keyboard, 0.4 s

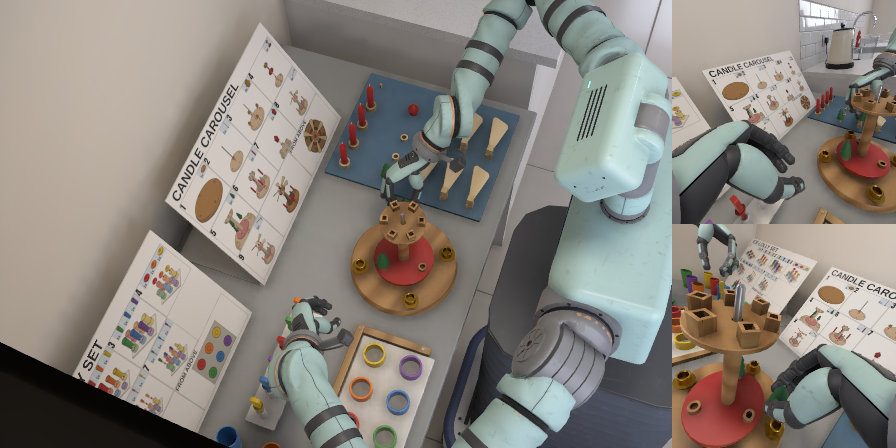R 12 1521 821, 2 90 -44, -100 0 -6, 11, tips 14 26 104, 17 48 105, 3 52 106. L -122 1463 582, 50 79 36, 59 -1 -81, 16, tips 13 -25 105, 18 -54 105, 3 -53 105. Base. Camera 2453, -7 89 46, 100 8 0

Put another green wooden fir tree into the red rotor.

R> d2 f31 s20 q5 x11 thumb -1 -1 0
